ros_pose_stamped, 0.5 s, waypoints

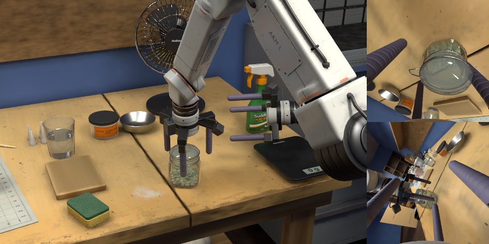R 641 170 135, 47 88 -10, 86 -48 -18, 116. L 604 327 56, 18 -10 -98, -84 49 -20, 116. Camera -535 812 746, 83 -35 -43, -39 -92 0
right_pose: {position: {x: 0.6413, y: 0.1703, z: 0.1352}, orientation: {x: -0.667, y: -0.323, z: -0.544, w: 0.395}}
right_gripper: {position: 0.1160}
left_pose: {position: {x: 0.6038, y: 0.3270, z: 0.0560}, orientation: {x: -0.495, y: 0.863, z: -0.088, w: 0.053}}
left_gripper: {position: 0.1156}

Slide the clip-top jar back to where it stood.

right_pose: {position: {x: 0.6415, y: 0.1701, z: 0.1350}, orientation: {x: -0.667, y: -0.322, z: -0.544, w: 0.395}}
left_pose: {position: {x: 0.6047, y: 0.3264, z: 0.0531}, orientation: {x: -0.495, y: 0.863, z: -0.088, w: 0.053}}
left_gripper: {position: 0.0756}
